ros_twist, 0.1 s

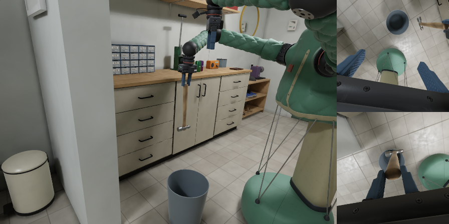R 730 -96 901, 4 -4 -100, -78 -63 -1, 32. L 631 119 1129, 0 0 -100, 0 -100 0, 110. Camera 756 1096 1132, 6 -94 -33, -100 -8 4

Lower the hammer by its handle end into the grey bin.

right_twist: {linear: {x: -0.047, y: 0.149, z: -0.173}, angular: {x: 0.00, y: 0.04, z: 0.08}}
right_gripper: {position: 0.001}
left_twist: {linear: {x: -0.001, y: 0.004, z: 0.001}, angular: {x: -0.02, y: -0.01, z: 0.00}}
left_gripper: {position: 0.110}
